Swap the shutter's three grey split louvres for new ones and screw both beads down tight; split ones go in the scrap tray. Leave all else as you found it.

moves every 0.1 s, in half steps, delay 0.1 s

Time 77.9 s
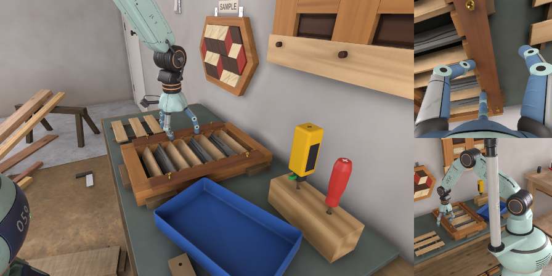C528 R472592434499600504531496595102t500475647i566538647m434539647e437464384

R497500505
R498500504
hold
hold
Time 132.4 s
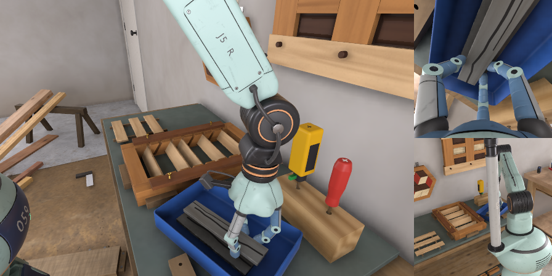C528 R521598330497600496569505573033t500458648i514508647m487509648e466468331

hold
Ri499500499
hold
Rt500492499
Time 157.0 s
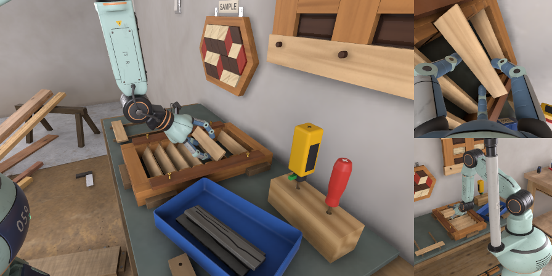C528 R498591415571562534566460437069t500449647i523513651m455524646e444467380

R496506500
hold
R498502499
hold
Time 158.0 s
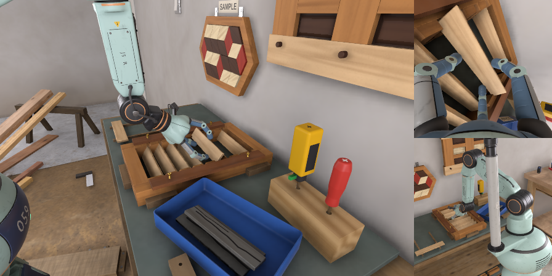C528 R496591414571561534566459437070t500449647i523513651m455524647e443467381

R508458507498500508500i512507497m495503500
R512452516499498513500t500501500i518510496m500501500
R498452524504498518500t500505500i518510496m504499500
R460466531507498529500t500506500i512507498m506498500
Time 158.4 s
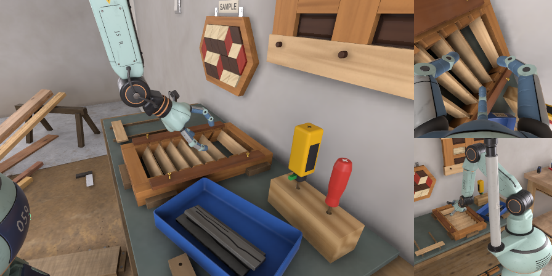C528 R496582416566567535569464438085t500445647i536521648m451527647e440458376

R422486534508496539500i505503499
R403496535505496544500
R401500534501496544500
R400500536497496542500
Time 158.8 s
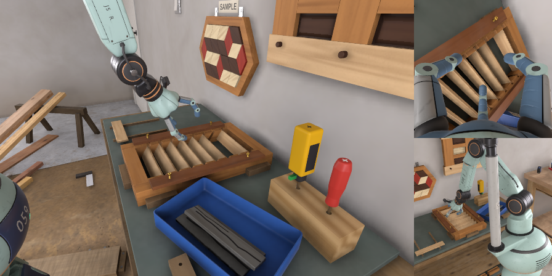C528 R479579424545581539577487438085t500450647i544525647m456525647e432449372

R403500535495498538500
R428500527492498527500
R456500517493498517500
R468500512496498511500
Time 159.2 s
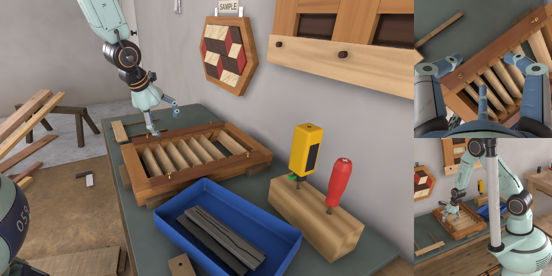C528 R461579430524590535580503440085t500450647i544525647m456525647e426445373

R469498515497498510500
R469498515495498509500
R473500512493498508500
R473500512493500508500
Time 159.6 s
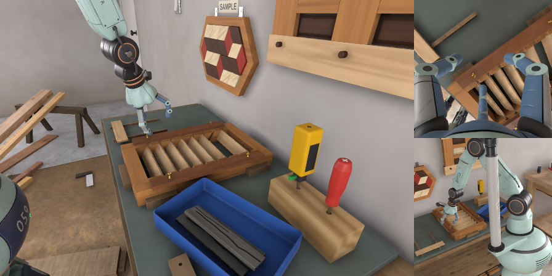C528 R454579432517593533580507441085t500450647i544525647m456525647e423444374

R450500520489498512500
R418500532481496517500
R401500539475494516500
R395500540471494511500
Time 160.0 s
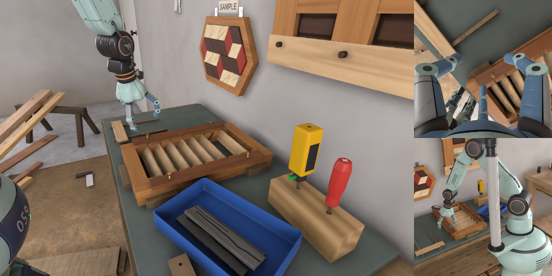C528 R440579437507597523581508441085t500450647i544525647m456525647e419445378

R404508545474494506500
R411518554478494502500
R427532562486496501500
R443542569492498502500
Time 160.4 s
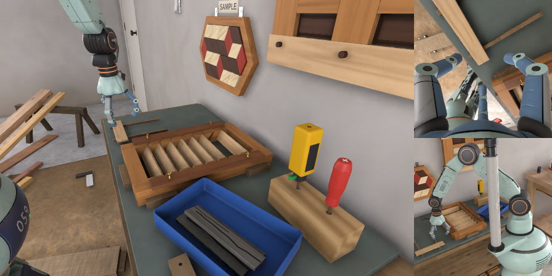C528 R419582447503600505583500444085t500450647i544525647m456525647e409450389

R461544563
R472538551500500500500
R486522529
R496508511
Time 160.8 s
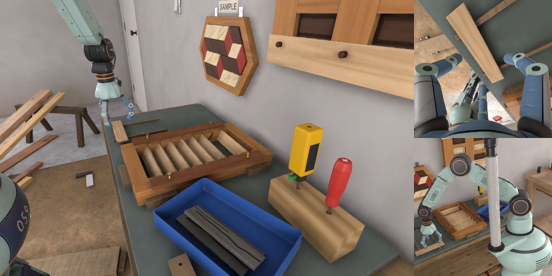C528 R411591459503600501583498445085t500450647i544525647m456525647e404462400

hold
R501500498
hold
hold
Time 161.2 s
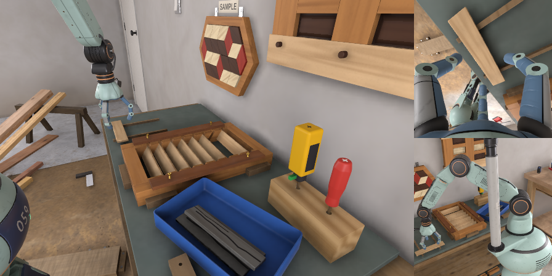C528 R411591459503600502583499445085t500450647i544525647m456525647e404463401

hold
R499522502500502500500
R499544502
R499550502
R499542502501500498500
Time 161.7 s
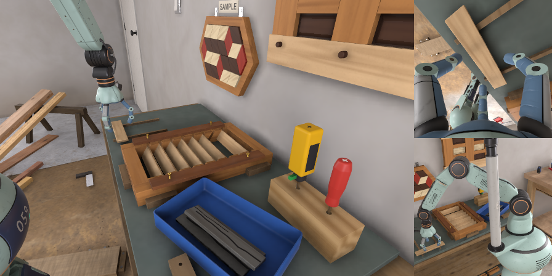C528 R411596459503600502583499444085t500450647i544525647m456525647e404466403

R500524500
hold
hold
Ri492495500
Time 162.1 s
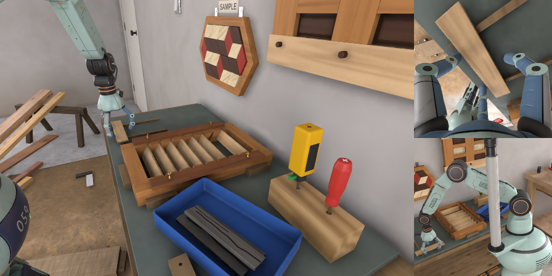C528 R411601460503600502583498444085t500450647i544525647m456525647e404470405

Ri492495502
Ri495497503
Ri495497502
Ri495497502
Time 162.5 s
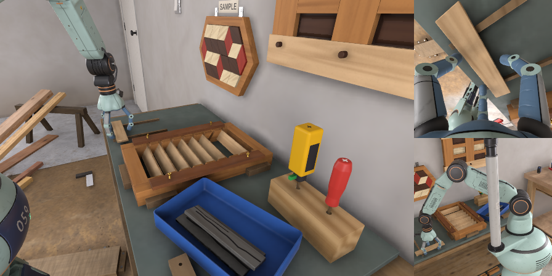C528 R411601460503600502583498444080t500450647i538522649m456525647e404470405

Ri493496501
Ri493496501
Ri492495500
Ri491495500
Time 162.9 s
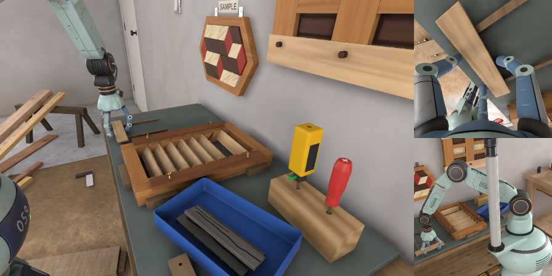C528 R411601460503600502583498444074t500450647i530517650m456525647e404470405

Ri491495499
Ri491495499
Ri490494498
Ri490494498
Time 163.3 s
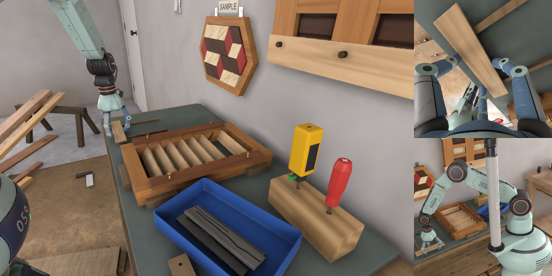C528 R411601460503600502583498444069t500450647i524514651m456524647e404470405

hold
Rm502502500
Rm503502500
R500496500t500502500
R500472500
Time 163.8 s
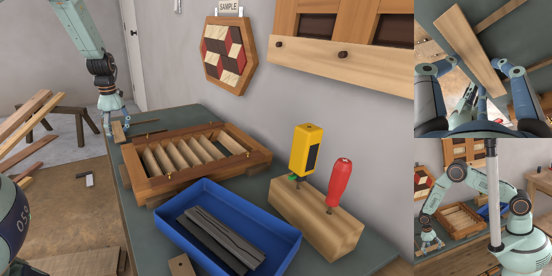C528 R411601460503600502583498444069t500449647i522513651m455524647e404470405

R500444500
R501422498
R509414496502500501500
R536426488507502504500
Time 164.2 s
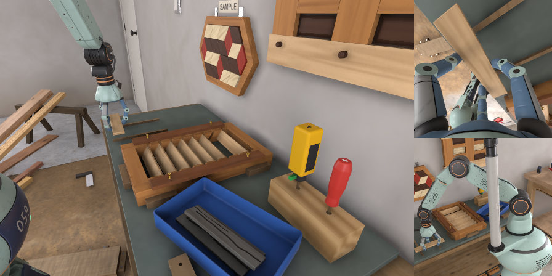C528 R411591459503600503583499444069t500449647i522513651m455524647e403462401

R566442479511504504500
R589470471518504501500
R601490467522504498500
R604500464521504495500
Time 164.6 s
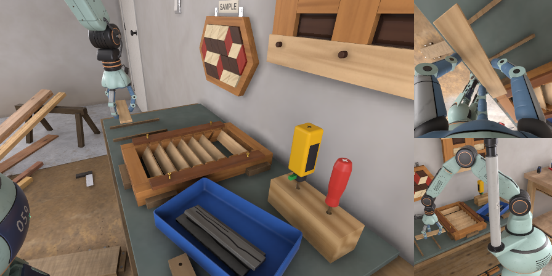C528 R424578456502599512581505442069t500449647i522513651m455524647e410452391

R604502464521504491500
R603500466521504487500
R601500467520506484500
R603502466518506480500
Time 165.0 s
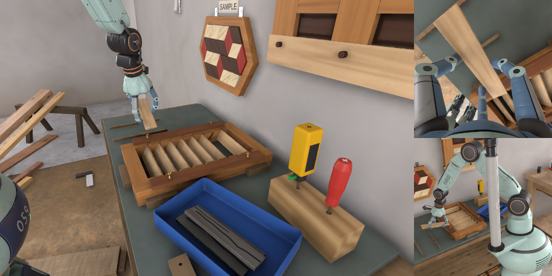C528 R447578449508596527580510441069t500449647i522513651m455524647e420449383

R601502467514504478500
R601502467514502475500
R601502467511504472500
R604502464507504470500
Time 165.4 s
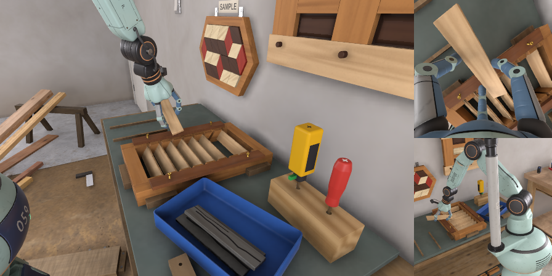C528 R469578442524589538579505439069t500449647i522513651m455524647e428450378

R604502464504504468500
R601502467503504465500
R598502467501504464500
R598502467498506462500
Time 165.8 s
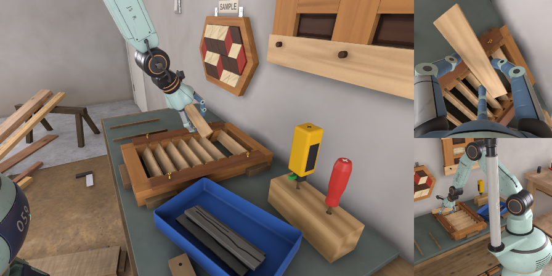C528 R493578435544579542577490437069t500449647i522513651m455524647e436454375

R596504471495506463500
R584512476493506467500
R574522477492506468500
R543534485495504479500
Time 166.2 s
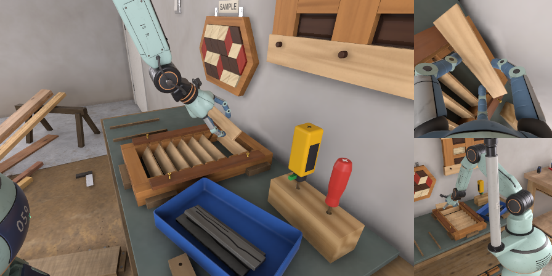C528 R514579429565566537569469435069t500449647i522513651m455524647e443461375

R511542492498502492500
R498528499
hold
hold
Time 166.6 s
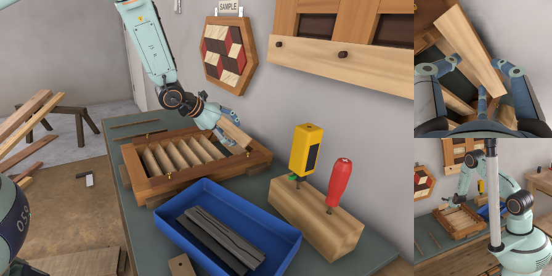C528 R520586426572561535565461435069t500449647i522513651m455524647e447469378

hold
hold
R496506498
R493510496500502500500
R489514496
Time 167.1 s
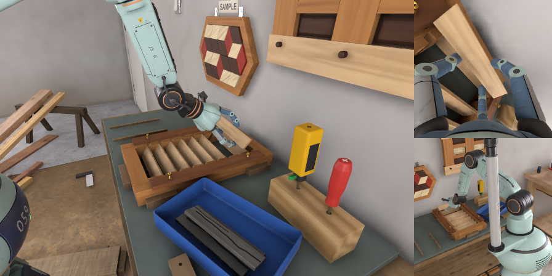C528 R519587426572561534565461435069t500449647i522513651m455524647e448470378

R489516496
R492514498
R495510497
R496506495497498501500
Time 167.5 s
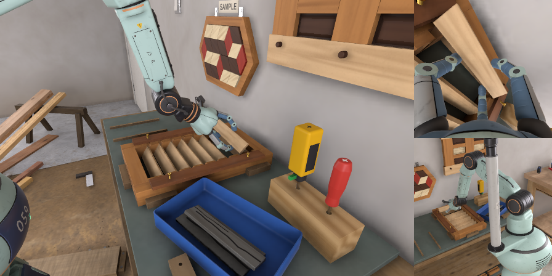C528 R517590425572561534564461434069t500449647i522513651m455524647e448471379

R498504495
R500504496496496498500
R499506497496496498500
R496506500
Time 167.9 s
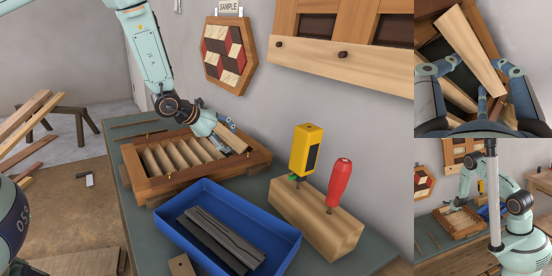C528 R517591424571561534566459437069t500449647i522513651m455524647e448472379

R495506502
R496506500
R496506498
hold
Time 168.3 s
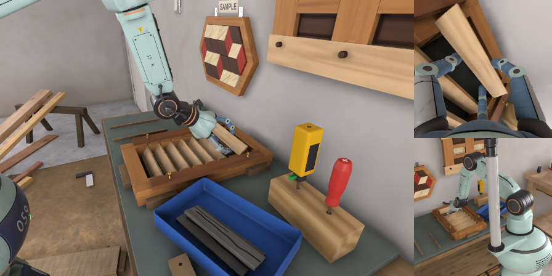C528 R516592424571561534566459437069t500449647i523513651m455524647e448473380

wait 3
Rt500501500i496497499m501501500
R498498499t500499500i499500500m501500500
R487488495t500498500i502501500m498501500
R478476490t500495500i504502499m496503500
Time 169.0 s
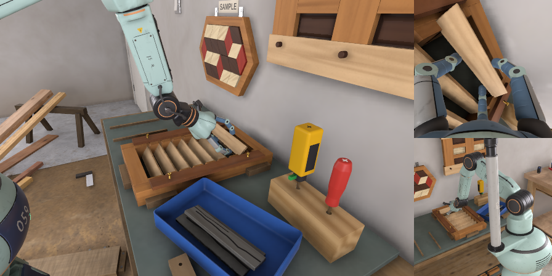C528 R515592424571561534566459437070t500449647i523514652m455524647e448473380

R489464496498500504500t500492500i509505497m493505500
R508460507495498509500t500496500i515509496m496503500
R510460515494494515500t500502500i520511496m501500500
R498464517495488522500t500507500i515508498m506498500
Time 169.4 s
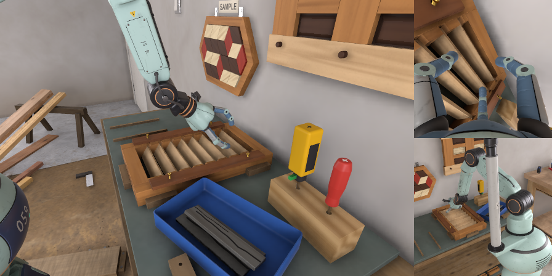C528 R514585424568565534568460439086t500442647i533519648m450528647e446466377

R471480516492482532500t500507500i508505499m507497500
R451494514486478538500i502501499
R448502512485478535500
R457502513486480529500
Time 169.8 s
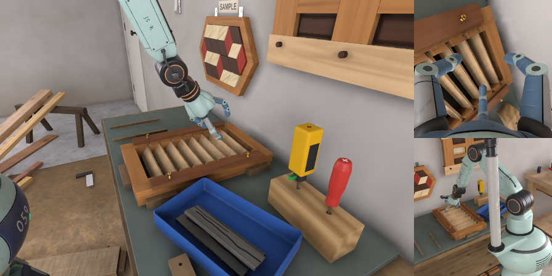C528 R506582428546581535584473452085t500450647i544525647m456525647e443458373

R460502510486482526500
R454504513479480530500
R445504517472476530500
R440506517467472530500
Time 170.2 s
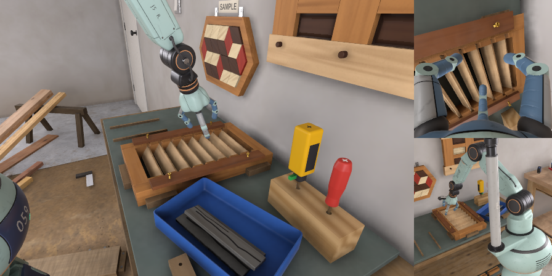C528 R495583430523593528594486468084t500450647i544525646m457525647e441457373

R440506517466472529500
R446506516467476523500
R457504513470480518500
R473502508481486510500
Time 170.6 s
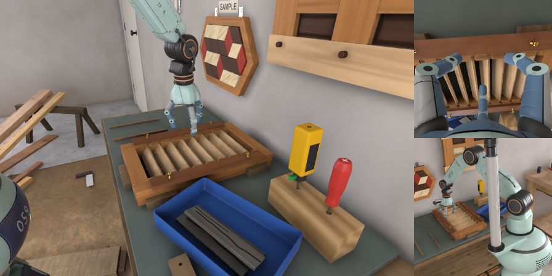C528 R483584433502600506599499489084t500450647i544525646m457525647e440461379

R489502503491494504500
hold
hold
R500500500
hold
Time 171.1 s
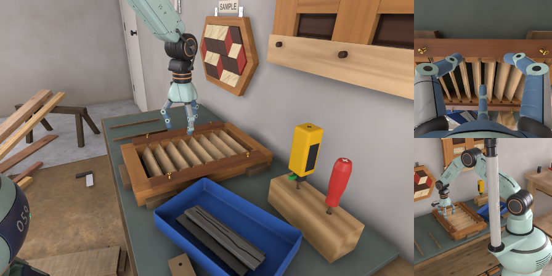C528 R480584433499600500600501493084t500450647i544525646m457525647e439464383

hold
R490506522
R481512542
R481528542500502500500
R487538527
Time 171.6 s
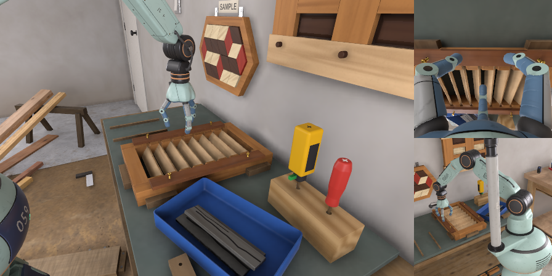C528 R477586439499600500600501493084t500450647i544525646m457525647e438466385

R495532509
R501518498
R504506493
R505500491
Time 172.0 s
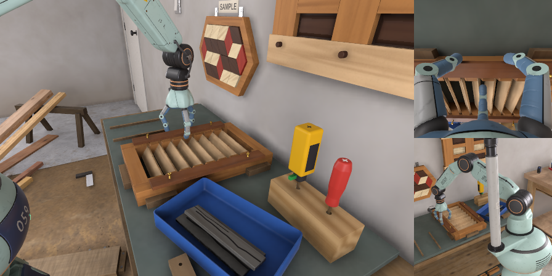C528 R477592440499600500600501492084t500450647i544525646m457525647e438471388

R506500489
R504500489
R503500490
R505500491
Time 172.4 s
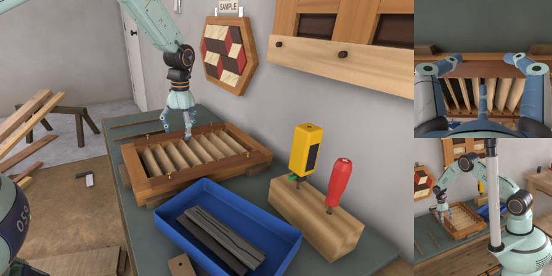C528 R478592438499600500600501492084t500450647i544525646m457525647e439471387

R506500489
R506500489
hold
hold
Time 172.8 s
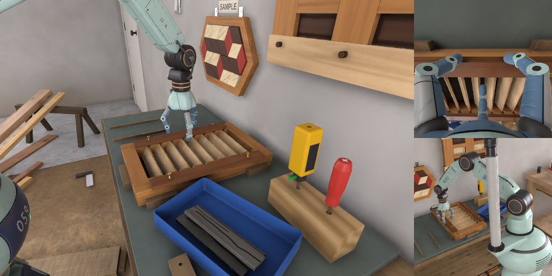C528 R479592436499600500600501492084t500450647i544525646m457525647e440470386

hold
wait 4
R498500504
R496498507
R496490507
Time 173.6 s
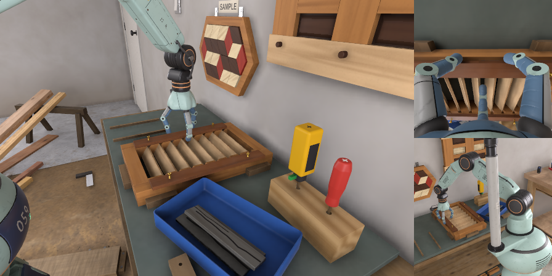C528 R478592437499600500600501492084t500450647i544525646m457525647e440470386

R499480506
R500470504
R501464498
R510476478
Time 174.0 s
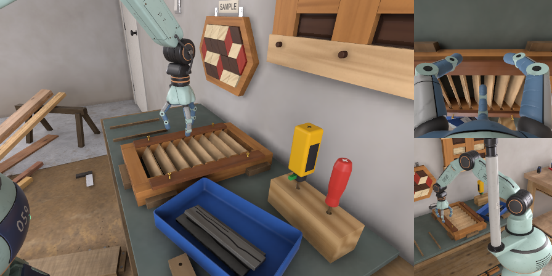C528 R478587438499600500600501492084t500450647i544525646m457525647e439468386

R522492453
R533500432
R539500417
R539498412
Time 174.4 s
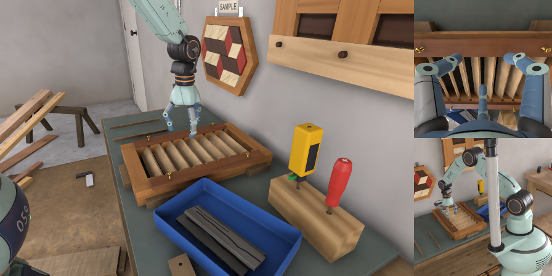C528 R484585426499600500600501492084t500450647i544525646m457525647e440464381

R540498410
R542498411
R541500413
R542500411
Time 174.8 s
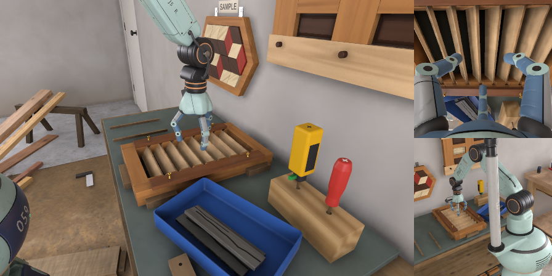C528 R493585407499600500600501492084t500450647i544525646m457525647e446460371

R540500410
R540498410
R539498417
R534500430
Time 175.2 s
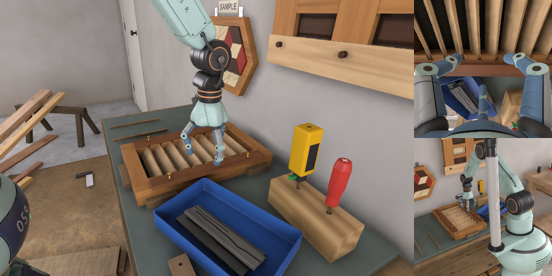C528 R502584388499600500600501492084t500450647i544525646m457525647e450458361

R524500449
R513500473
hold
hold
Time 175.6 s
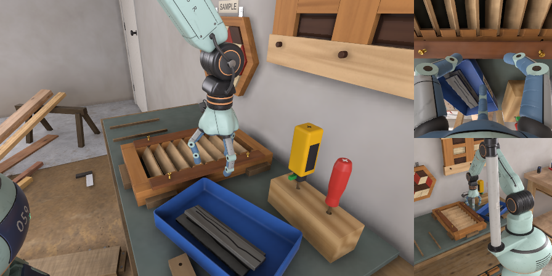C528 R507584378499600500600501492084t500450647i544525646m457525647e453458355

hold
hold
R499482502500486500500t500494500i505503500m495503500
R498468504500468500500t500482500i515509500m484509500
